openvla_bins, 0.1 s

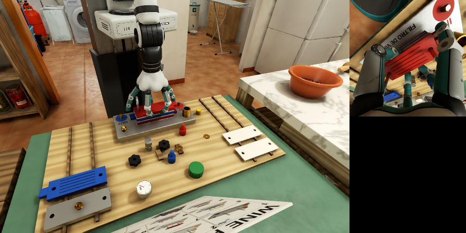R -77 -33 661, -2 79 61, 39 57 -72, 56, tips 0 -38 147, 89 -29 145, 20 29 146, -20 29 147, -88 -29 145. Base. Camera 481, 3 -78 -63

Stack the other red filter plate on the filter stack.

128 127 128 128 128 128 92 128 127 128 128 128 128 128 128 128 128 128 128 128 128 128 128 128 128
